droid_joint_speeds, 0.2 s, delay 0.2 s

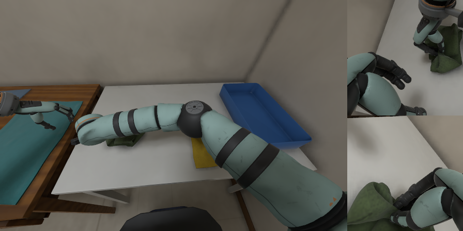R joints 103 -4 -85 64 77 -92 122, 496 218 40, 4 1 -100, 100 7 4, 1, tips 13 29 105, 17 44 106, 3 42 106. L joints 29 95 -11 107 134 -71 -11, 474 362 154, 0 -1 -100, -64 77 0, 41, tips 13 -12 105, 18 -66 106, 3 -66 105. Torso joints 181. Base. Head -6 37. Camera 186 -5 494, 65 -8 -76, -10 -100 2

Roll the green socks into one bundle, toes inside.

[-0.01, 0.32, 0.03, 0.41, -0.01, 0.02, -0.09, 1.00, 0.009, 0.065, -0.029, -0.005, -0.042, -0.023, 0.003, -0.028, -0.018, 0.01, 0.00, 0.00, 0.00, 0.00, 0.00, 0.01, 0.49, 0.000, 0.000, 0.000, 0.000, 0.000, 0.000, 0.000, 0.000, 0.000, 0.000, 0.000, 0.000, 0.00, 0.00, 0.00]
